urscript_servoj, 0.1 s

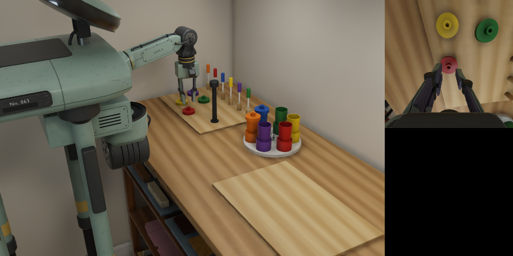R joints -90 102 81 82 -101 -101 -74, 610 422 76, 0 0 -100, 99 -17 0, 30. Torso joints 610. Base. Camera -38 -1025 747, 37 81 -45, 90 -43 -3
servoj([-1.5668, 1.7784, 1.4086, 1.4301, -1.7566, -1.7542, -1.3001])
rq_move(192)
set_torso([0.610])
set_base([0.000, 0.000, 0.0000])

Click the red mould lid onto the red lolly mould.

servoj([-1.5680, 1.7708, 1.4134, 1.4359, -1.7502, -1.7482, -1.3027])
